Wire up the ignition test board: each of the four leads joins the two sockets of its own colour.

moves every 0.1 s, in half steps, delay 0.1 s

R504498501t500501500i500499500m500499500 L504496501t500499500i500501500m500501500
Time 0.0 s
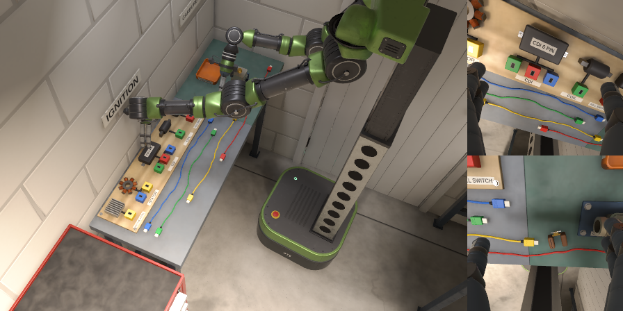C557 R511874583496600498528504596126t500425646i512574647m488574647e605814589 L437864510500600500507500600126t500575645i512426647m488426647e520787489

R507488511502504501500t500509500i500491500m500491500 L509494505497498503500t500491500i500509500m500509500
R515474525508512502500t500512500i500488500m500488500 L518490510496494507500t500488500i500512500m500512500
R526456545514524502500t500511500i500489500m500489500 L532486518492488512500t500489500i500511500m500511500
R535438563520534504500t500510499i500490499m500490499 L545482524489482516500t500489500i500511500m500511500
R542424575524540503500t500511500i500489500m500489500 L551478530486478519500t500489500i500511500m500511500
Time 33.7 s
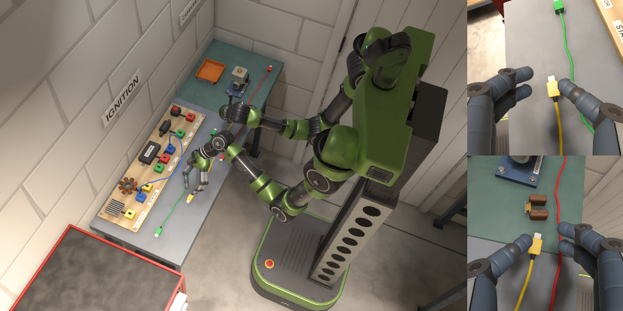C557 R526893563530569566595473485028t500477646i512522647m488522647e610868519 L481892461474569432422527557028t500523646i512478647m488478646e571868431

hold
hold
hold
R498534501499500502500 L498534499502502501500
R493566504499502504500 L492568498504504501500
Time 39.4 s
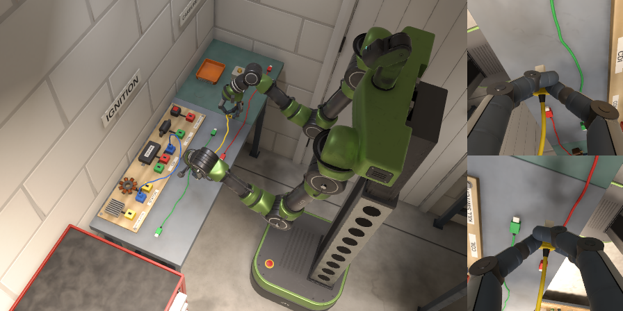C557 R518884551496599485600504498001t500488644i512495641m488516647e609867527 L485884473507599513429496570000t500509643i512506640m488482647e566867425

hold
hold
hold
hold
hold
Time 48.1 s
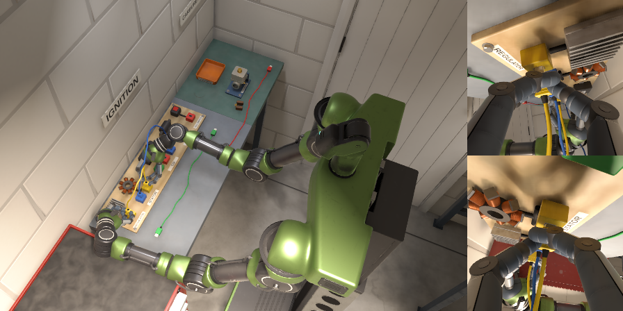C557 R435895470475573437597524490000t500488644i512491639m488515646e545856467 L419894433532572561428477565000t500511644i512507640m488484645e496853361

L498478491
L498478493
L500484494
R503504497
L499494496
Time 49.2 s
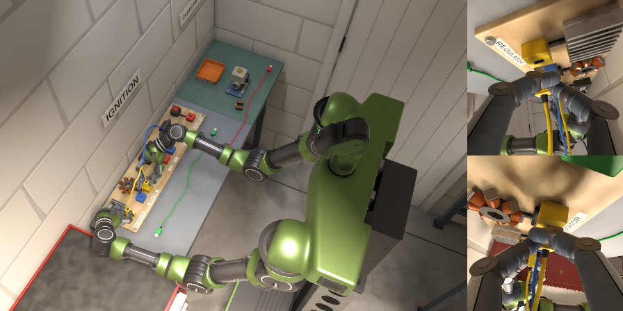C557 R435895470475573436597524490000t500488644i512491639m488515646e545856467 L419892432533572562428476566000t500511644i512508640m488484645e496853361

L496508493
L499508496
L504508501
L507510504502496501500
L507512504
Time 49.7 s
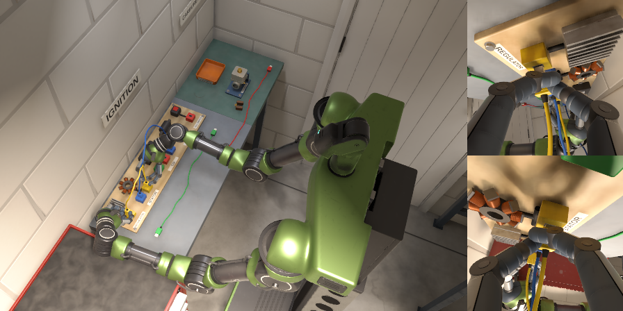C557 R435895470475573436597524490000t500488644i512491639m488515646e545856467 L419893432530574560428476565000t500511644i512508640m488484645e497853361

L505510504
L503510503
L504514501
hold
hold
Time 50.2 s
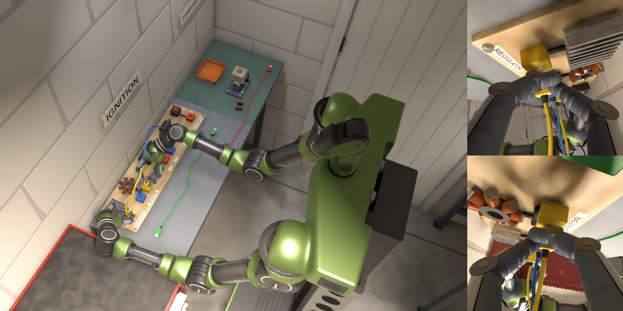C557 R435895469475573437597524490000t500488644i512491639m488515646e545856467 L419894433529573562427475564000t500511644i512508640m488484645e498854361

hold
L504514501
hold
L502506499
L499496496
L498486493500498500500
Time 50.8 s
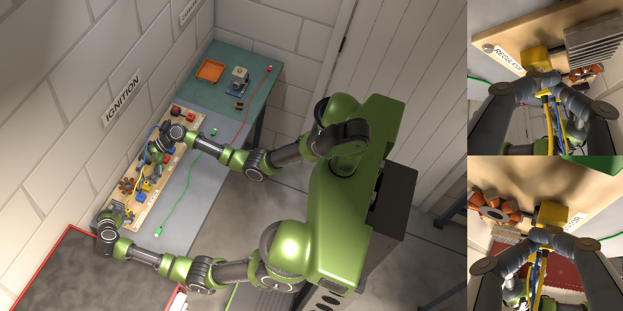C557 R435895470475573437597524490000t500488644i512491639m488515646e545856467 L419894433529573562427475564000t500511644i512508640m488484645e498854361

L497476491
L497476491
L497480491
R503504497 L497488491
hold
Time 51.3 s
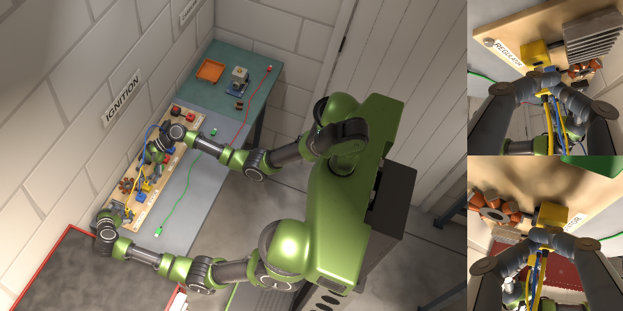C557 R435895470475573436597524490000t500488644i512491639m488515646e545856467 L419892433530572562427475563000t500511644i512508640m488484645e498854360

hold
L493496488498498506500
L492500485498496508500
L493504488
L497504491
L499506496
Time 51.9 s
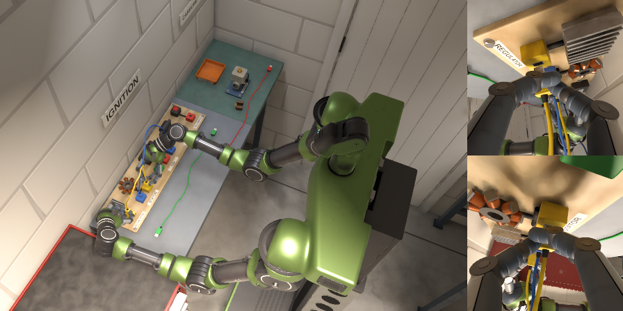C557 R435895470475573436597524490000t500488644i512491639m488515646e545856467 L419892433529573562427475564000t500511644i512508640m488484645e498855360

L502508499
L502510499
L502510499
L502512499
L503512497
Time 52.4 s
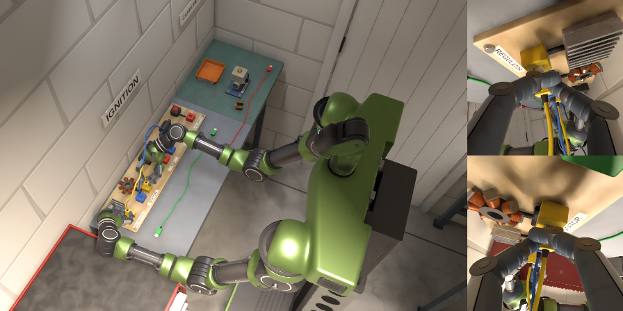C557 R435895470475573437597524490000t500488644i512491639m488515646e545856467 L419894432527574561427474563000t500511644i512508640m488484645e499855360

L503512497
hold
hold
Ri500489492m500463478
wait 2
L504510499
L504510501
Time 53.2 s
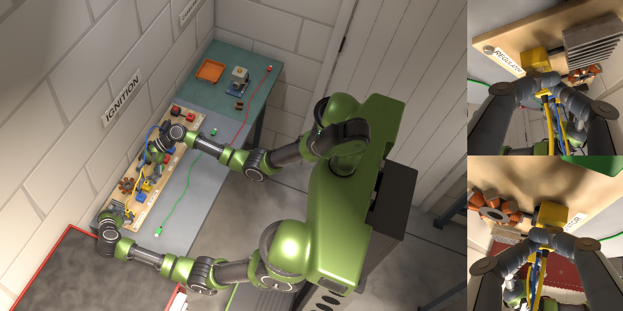C557 R435895470475573437597524490000t500488644i512491639m488515646e545856467 L419894433526574562427474563000t500511644i512508640m488484645e499855360

L506510500
hold
L506510495t500473485m500537478
L504510495
L501510496
L499510498
L498510499
L500510500
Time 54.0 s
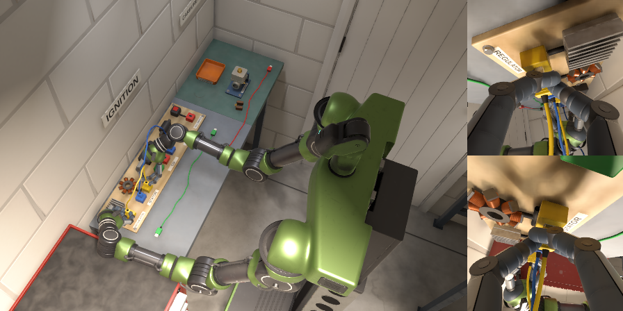C557 R435895470475573437597524490000t500488644i512491639m488515646e545856467 L419894433526574562427473563000t500511644i512508640m488484645e499855360

L502510501
L502510499
hold
hold
L504504499
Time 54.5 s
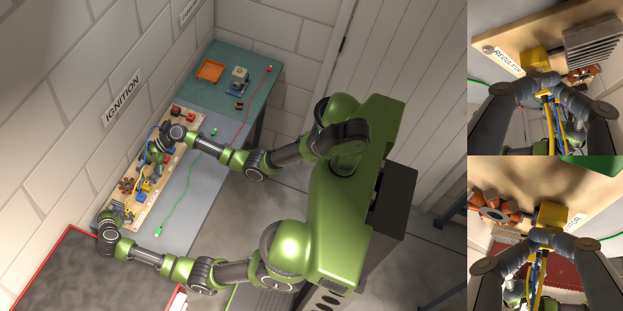C557 R435895470475573437597524490000t500488644i512491639m488515646e545856467 L419894433526574562426473562000t500511644i512508640m488484645e499855360

L504498499
L506492500
L506490500
L506490502
L504492501
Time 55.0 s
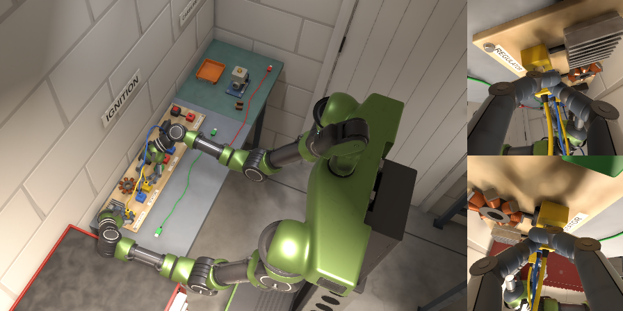C557 R435896470475573436597524490000t500488644i512491639m488515646e545856467 L419894433527574562426474562000t500511644i512508640m488484645e500856360

hold
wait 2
L500500500501500498500
L500504500
L501506502
L505508506501500498500
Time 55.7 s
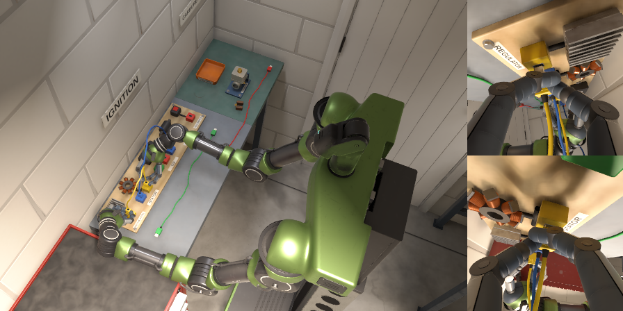C557 R435896470475573437597524490000t500488644i512491639m488515646e545856467 L419893433527573562426474563000t500511644i512508640m488484645e500855360

L505508506
L505508504
L504510501
Rt500528484m500463477 L504512501
L504512501
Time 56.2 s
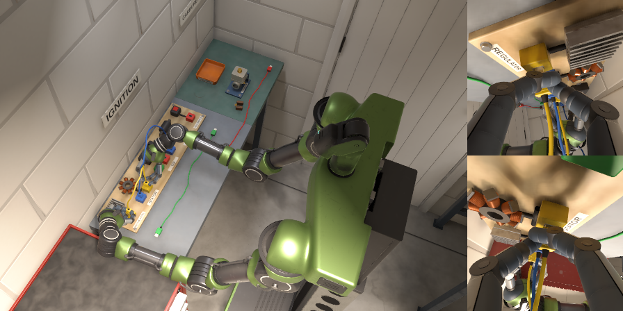C557 R435895470475573437597524490000t500488644i512491639m488515646e545856467 L420895434528573563426475562000t500511644i512508640m488484645e500855360

hold
hold
hold
R501500496t500522489i500492495m500470485 L502502499t500479490i500509494m500529485
R501498498t500508497i500497498m500489496 L502500501t500492497i500503498m500511496
Rt500499500i500501500m500501500 L502498501t500501500i500499500m500499500
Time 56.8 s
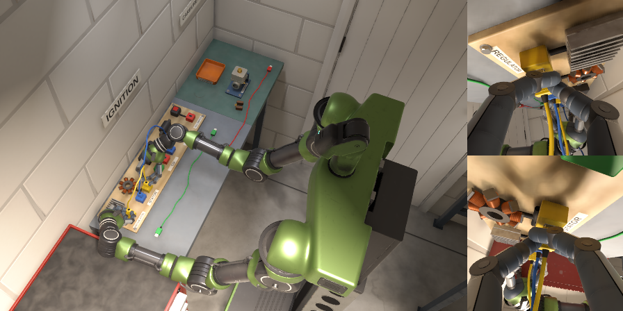C557 R435895470475573437597524490000t500488644i512491639m488515646e545856467 L420895434528573563426475562000t500511644i512508640m488484645e499855361

Rt500498500i500502500m500502500 Lt500502500i500498500m500499500
Rt500497500i500503500m500502500 Lt500503500i500497500m500498500
R501496496502500499500t500496500i500504501m500503500 L502498499498500501500t500504500i500496500m500497500
R501488496512502495500t500494501i500520505m500505500 L504488499488498505500t500506500i500481503m500493500
R502476494524502490500i500522506 L506476502476496510500t500506501i500479505m500493501
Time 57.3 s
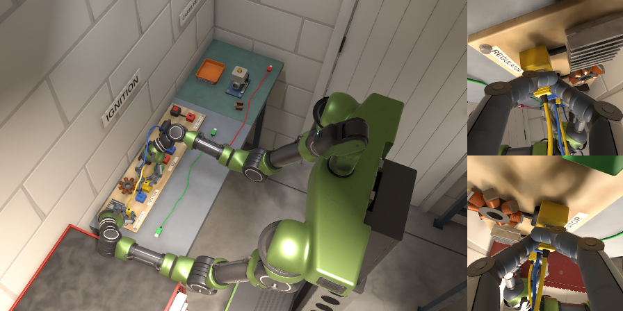C557 R435895469476574437597523490006t500484644i512495640m488519647e545856467 L420895434528574562426475563006t500515645i512503641m488480646e500855361

R502468494531504486500i500521505m500501500 L510468503467494511500i500481505m500497501
R504466493533504487500t500498501i500516504m500498500 L510466503465494512500t500503501i500489503m500501501
R503474497526504491500i500508502 L506474500474494511500i500494502m500505500
Lm500505500
hold
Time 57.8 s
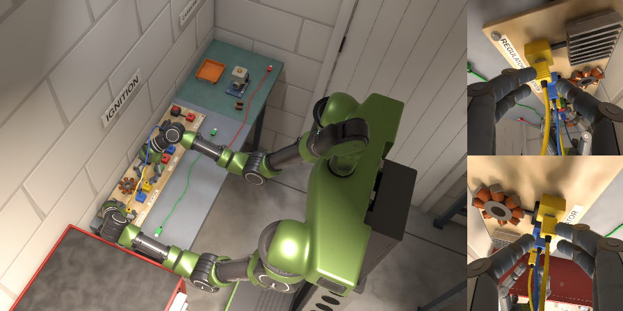C557 R435890469480586453598518492024t500479646i512520646m488520647e544856464 L421890434520586547425482564024t500521646i512482646m488478647e502856363

Li500499500
L502498501
hold
R502498499
hold
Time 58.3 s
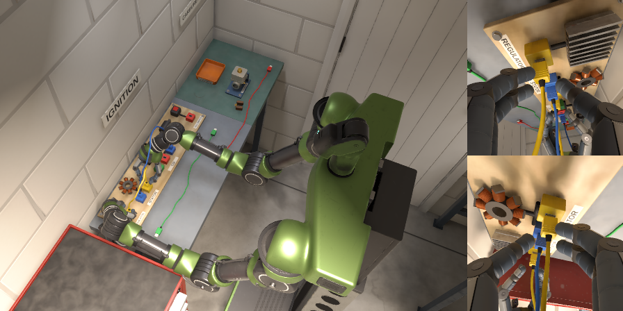C557 R435890469481587454598517492024t500479646i512520647m488520647e544856463 L421890434519587546425483564023t500521646i512480646m488480647e503856364

R502498499
hold
hold
R504500499t500505500i500495500m500494500 L502500499t500495500i500505500m500505500
L505500497501500498500
R504502499t500505500i500495500m500494500 Lt500495500m500505500
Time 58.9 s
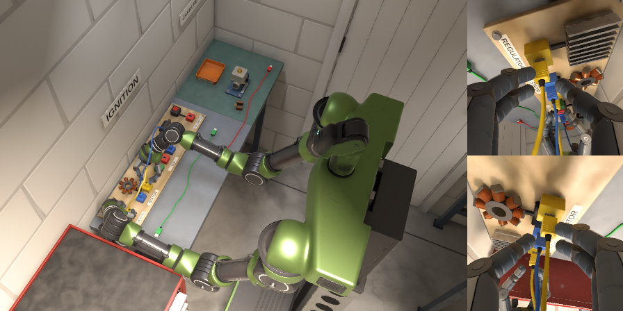C557 R436890469481587454598517492020t500481646i512518647m488518647e544856463 L421890434519587546425483564020t500519646i512482646m488482647e502856364

Rt500505500i500495500m500494500 Lt500495500i500505500m500505500
Rt500505500i500495500m500495500 L502500499t500495500i500505500m500505500
Rt500505500i500495500 Lt500495500i500505500m500505500
R502498501t500509496i500493497m500492497 Lt500495498i500503499m500504499
Rt500501500i500498500m500499500 Lt500485493i500511495m500511495
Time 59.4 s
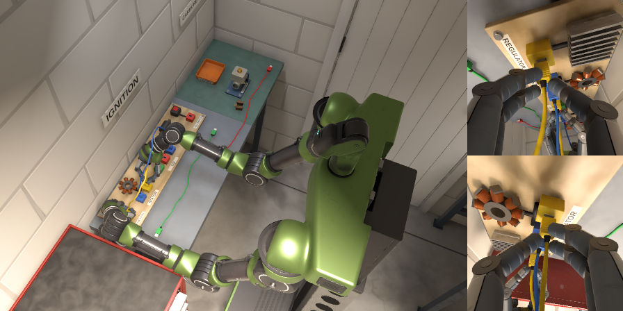C557 R436891469481587454598517492005t500489646i512511647m488510647e545857463 L421890434520586546425483564005t500511646i512489647m488489647e503856363

R504504499 L502504499t500500501i500501500m500501500
R504510499 L505512497t500503502
R507518498 L507518498t500501501i500498502m500502500
R507522498 L507522496t500496499i500502500m500504499
R507526498 L507528496t500501500i500499500m500499500
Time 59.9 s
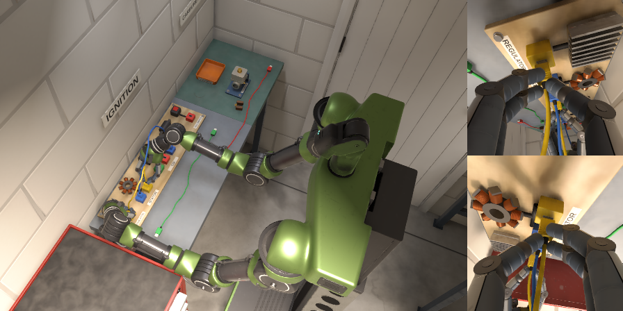C557 R436891469480587454598518492002t500489645i512510647m488508646e545857463 L421891434519586547425482564000t500509645i512492646m488492646e503856363

R505530497 L507532496t500501500m500499500
R505528497m500503501 L509532498
Lt500498500i500500501m500499501
Rt500501500m500505502 Lt500494499i500503499m500502500
Rt500502500m500506503
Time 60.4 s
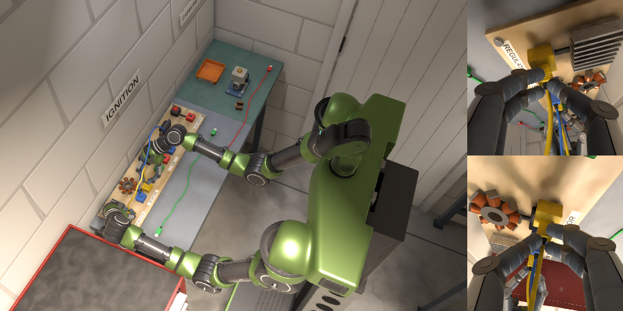C557 R436893469479586454598519491003t500488645i512510647m488506645e545857463 L421893433519586547425481563002t500511645i512491646m488493645e503857363

Rm500507503
Rm500508503
Rm500508504
Rt500502500m500509504
R505516497t500496500i500506500m500516504 L509516498
R508494500502498494500t500488500i500512500m500525503 L508494494494502498500t500500499i500496501m500496501
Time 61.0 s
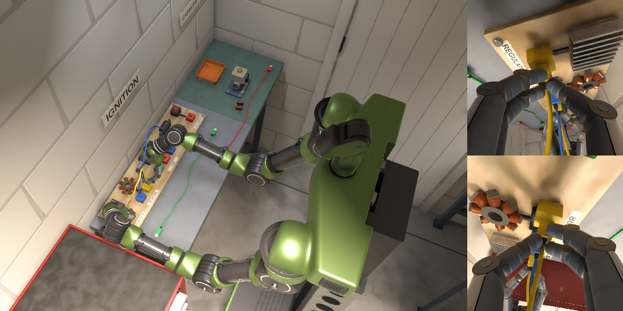C557 R436893469479586454598519491003t500488645i512510647m488507645e545857463 L421893433518586548425481563000t500510645i512494645m488494645e503857363

R511464503506498493500t500486500m500528503 L507464490492502500500t500508500i500489501m500489501
R519422508509494497500t500486501m500524503 L510422480489504503500t500512500i500485501m500485501
R532390505515488500500t500494500m500501499 L521390473487506509500t500512501m500487501
R567402487523484499500t500501500m500493499 L558402459481510513500t500507501
R597432471530484497500m500491499 L590432450474512517500
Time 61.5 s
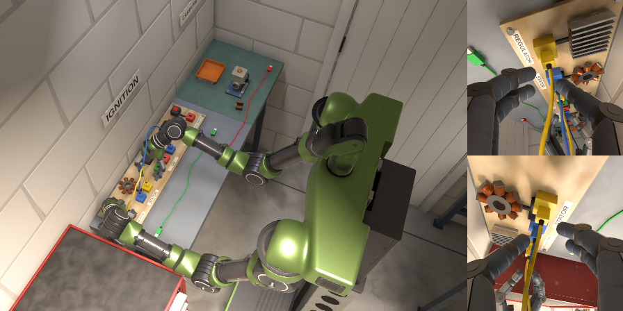C557 R440882470483589458598517496035t500474646i512521647m488530647e545857463 L423882430518589542427484566025t500522645i512480646m488480647e503857363

R611460473536488490500 L601458443467512519500
R610476489539494487500 L587468439461508519500
R598484515541498483500 L566474441459504519500
R587490537543500482500 L545478442457502516500
R574494554543496482500 L527480444457504516500
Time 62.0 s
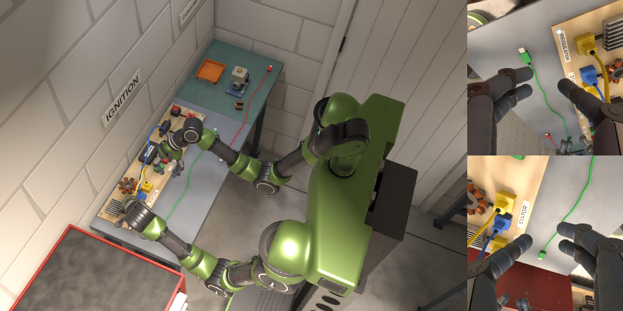C557 R460874469491598482599510506029t500477645i512522647m488523647e555862458 L439873418507598518433491573028t500523646i512478646m488478647e514862361

R567496562545490482500 L517480444457510518500
R565498568547486483500 L513480443456512520500
R565498570547486483500 L512480441456512522500
R567498570549490483500 L512482441456508522500
R566500572549494483500 L512484441455504524500
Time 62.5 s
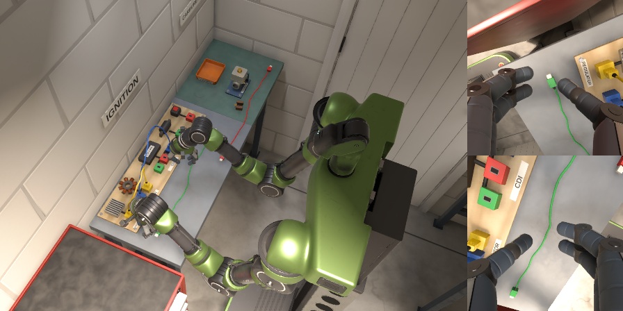C557 R474874483502599513599496513028t500477645i512522647m488523647e559864456 L442870406493599488437505578028t500523646i512478646m488478647e517863363

R566504572549500483500 L512486441453498524500
R564506572549504483500 L510488440453494524500
R565508570548510485500 L510490440456490522500
R563508569548512485500 L509492442456488522500
R561508567548514485500 L509492442455484524500
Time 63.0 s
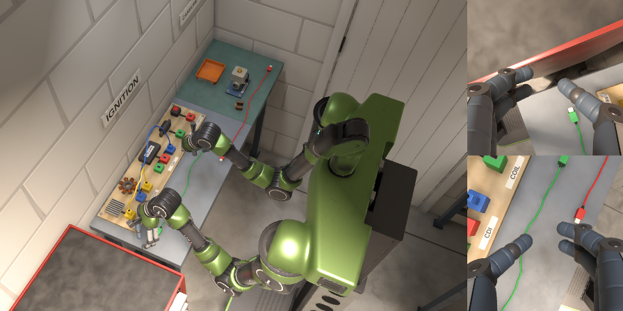C557 R487875498513588545598482508028t500477645i512522647m488523647e567867454 L444867393479588458434519572028t500523646i512478646m488478647e523865363

R559508566548514487500 L508494446458484523500
R552508557541512489500 L508494452463486520500
R541506546532510491500 L507494462470488516500
R527504527521506494500 L506496475
hold
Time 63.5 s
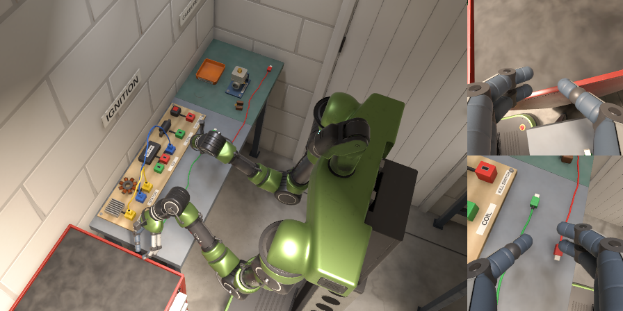C557 R497876511524571566596474493028t500477645i512522647m488523647e575869451 L445865383474571435424526559028t500523646i512478646m488478647e528867361

hold
L501500498
L501500498499500502500
hold
L502500499
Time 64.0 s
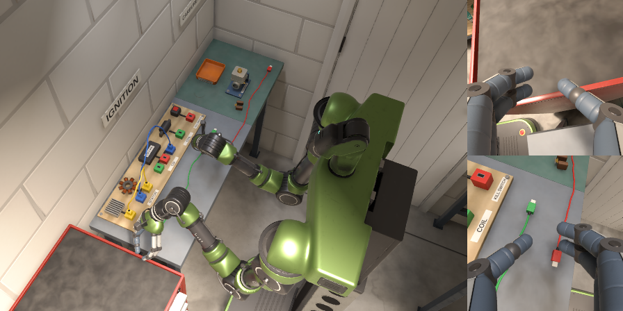C557 R498876512525569568596473492028t500477645i512522647m488523647e576869450 L445865382473569433423527558028t500523646i512478646m488478647e529867361

hold
B500498500
B499493500
B499485500
B498477500
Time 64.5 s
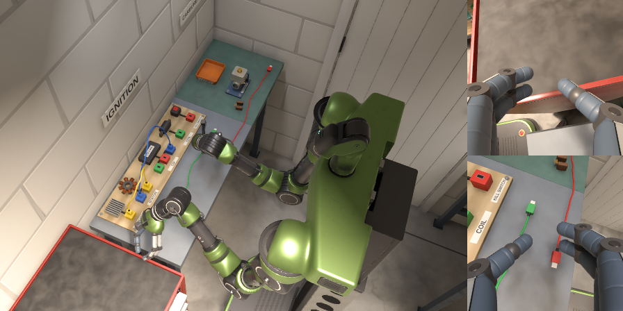C557 R499876513525569568596473492028t500477645i512522647m488523647e577869451 L445866383473569433423526558028t500523646i512478646m488478647e530867362

B497470500
B497464500
B497458500
B496452501
B495446501
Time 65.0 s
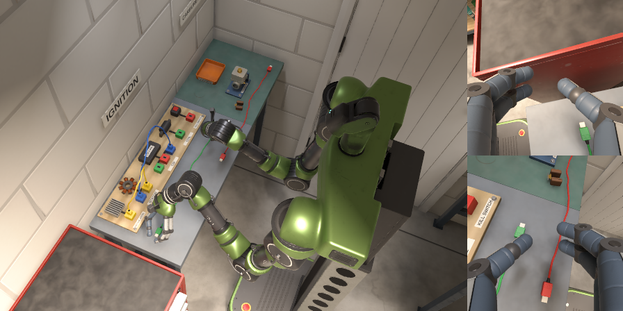C557 R508876530525569568596473492028t500477645i512522647m488523647e585869467 L454866400473569433423526558028t500523646i512478646m488478647e538867377

B494442500
B494438500
B494435501
B494432501
B494430500
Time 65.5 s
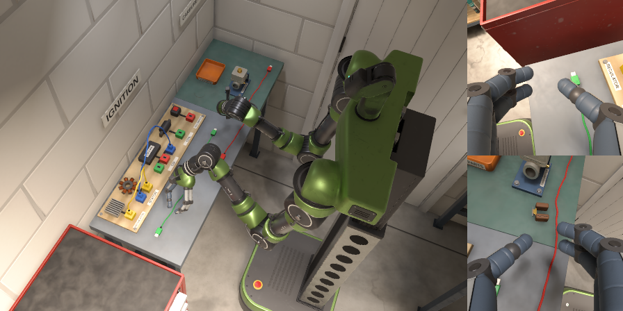C557 R523876559525569568596473492028t500477645i512522647m488523647e600869495 L470865429473569433423526558028t500523646i512478646m488478647e553867405

B494429500
L502498501 B494430500
B494430501
B494431501
B494434500
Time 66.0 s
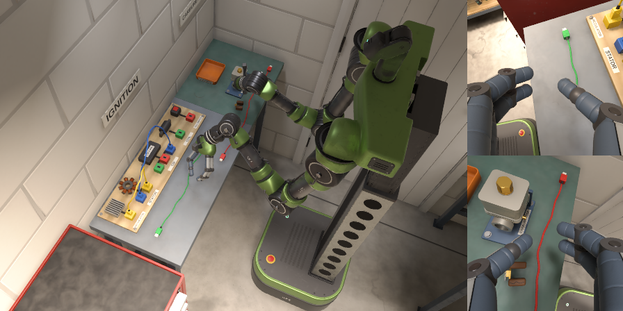C557 R540876594525569568596473492028t500477645i512522647m488523647e617869529 L488865464473569433423526558028t500523646i512478646m488478647e570867439

B494437500
B495440500
B495445501
B496450500
B496455500
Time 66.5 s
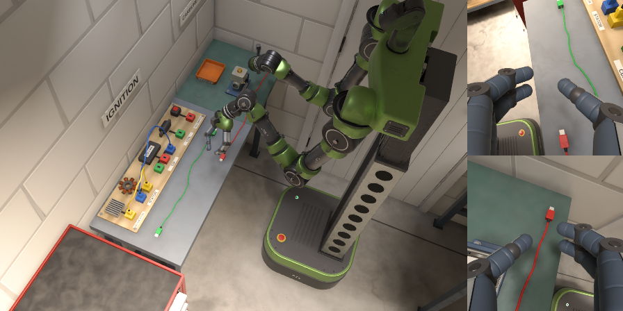C557 R555877623525569568596473492028t500477645i512522647m488523647e633869559 L503865493473569432423526558028t500523646i512478646m488478647e586867469

B497461500
B497468501
B498475500
B498482500
B499490500
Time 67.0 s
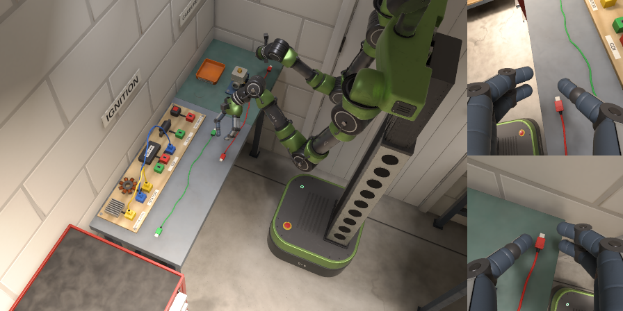C557 R564877639525569568596473492028t500477645i512522647m488523647e642869577 L511865509473569432423526558028t500523646i512478646m488478647e595867487

hold
hold
hold
hold
hold
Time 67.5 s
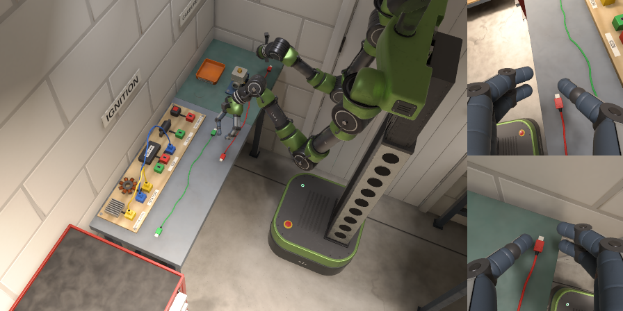C557 R564876640525569568596473492028t500477645i512522647m488523647e643869579 L511866509473569433423526558028t500523646i512478646m488478647e596867489

R505518504 L503524503
R507538506499504502500 L503556503
R508566507499506502500 L503596505
R512582510501508502500 L502620507502500501500
R513596512501508502500 L504638507
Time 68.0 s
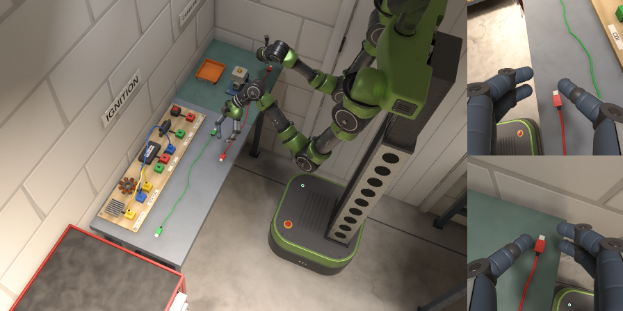C557 R565883641526569567596473490028t500477645i512522647m488523647e645869579 L512875511474569432422527557028t500523646i512478646m488478647e599868487

R513598512 L503640509503502503500
R512592510499504502500 L504628507
R508580507499504502500 L505606506
R505562504 L504578501
R502544501 L502552501
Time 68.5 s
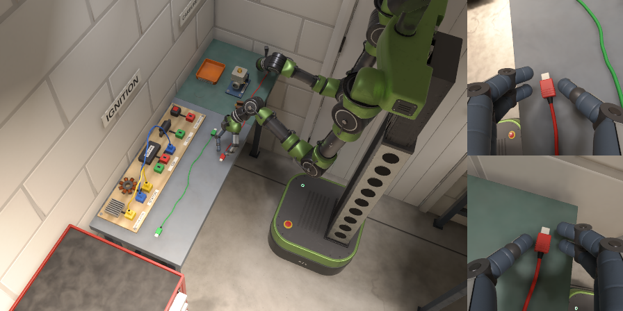C557 R567901643528569567596474486028t500477645i512522647m488523647e649870577 L512901512473569433422525558028t500523646i512478646m488478647e604869482

R502526499 L502530501
hold
R502504499 L502504499
hold
hold
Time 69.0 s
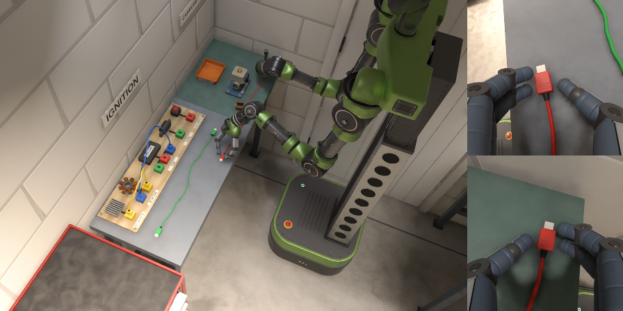C557 R567906643528569567596475486028t500477645i512522647m488523647e650870577 L512906512472569434422524558028t500523646i512478646m488478647e605869482

Rt500504500i500495500m500495500 Lt500495500i500504500m500505500
R503502497 L501502496
R503502497t500504500i500495500m500495500 Lt500495500i500504500m500505500
Rt500504501i500495500m500494500 Lt500495500i500504500m500505500
Rt500504501i500495500m500494500 Lt500495500i500504500m500505500
Rt500504501i500495500m500494500 Lt500495500i500504500m500505500
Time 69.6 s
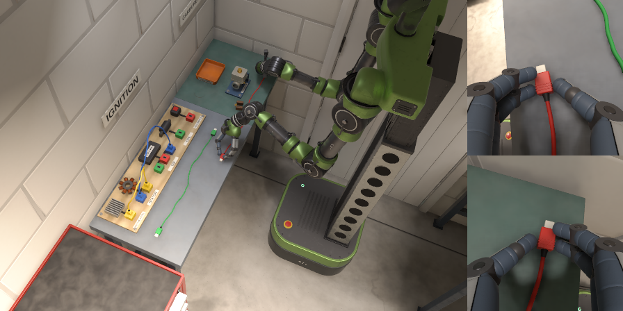C557 R567906643528569567596475486017t500482645i512516647m488517647e650870577 L512906512472569434423525558017t500517645i512483646m488483647e605869481

Rt500500499i500495500m500499500 Lt500501500i500504501m500501500
Rt500499500i500495500 Li500504500
Ri500495500 Li500505500
Ri500494500 Li500506500
Rt500501500i500499500m500497499 Li500505500
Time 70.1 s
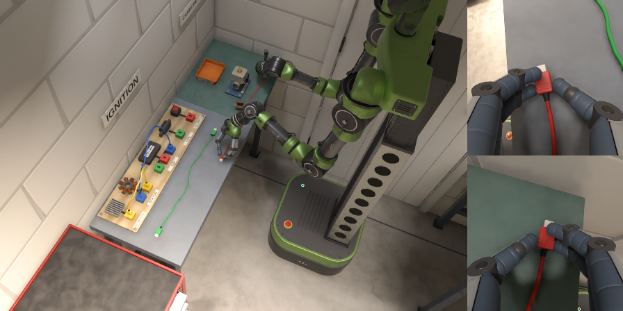C557 R567906643528569566596475486012t500484645i512509647m488516647e650870577 L512906512472569434423525558013t500517646i512488647m488484647e605869481

Rt500515494i500490495m500486495 Li500505500
Rt500528485i500481489m500476489 Lt500493497i500505497m500508497
Rt500531481i500478486m500473486 Lt500478490i500515492m500519492
Rt500531480i500483490m500468483 Lt500467480i500523486m500528486
Rt500526484i500488492m500466482 Lt500473484i500516491m500526487
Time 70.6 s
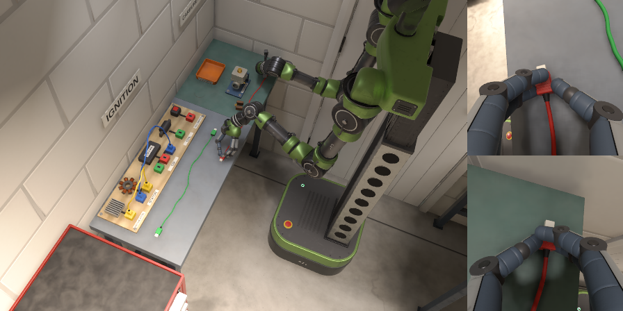C557 R567906643528569566596475486000t500490643i512496640m488517648e650870577 L512906512472569434423525558005t500514644i512497644m488485647e605869481

Rt500519490i500492496m500469485 Lt500480490i500508496m500527488
Rt500513494i500497499m500473488 Lt500489496i500502500m500524490
R502494499498500501500t500508497i500501501m500478490 L502494501502500499500t500492497i500500501m500522490
R501476498491500503500t500508497m500478491 L502474501507500496500m500522491
R500452494482500505500 L503450503517500493500t500489496i500501499
